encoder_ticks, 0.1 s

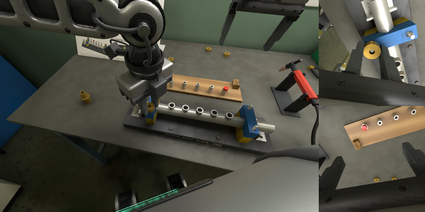R joints 119 73 -93 116 -77 107 -102, 362 -331 217, 8 -6 -99, 56 83 0, 99. L joints 111 4 -101 105 -72 76 123, 316 -59 107, 0 0 -100, 44 -90 0, 27. Torso joints 324. Base. Head -17 54. Camera 110 -22 388, 57 -18 -80, -30 -95 0
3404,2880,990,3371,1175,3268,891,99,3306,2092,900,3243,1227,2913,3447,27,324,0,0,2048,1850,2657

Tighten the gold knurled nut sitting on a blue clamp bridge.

3404,2880,990,3371,1175,3268,891,99,3275,2098,927,3243,1202,2943,3137,0,324,0,0,2048,1849,2656
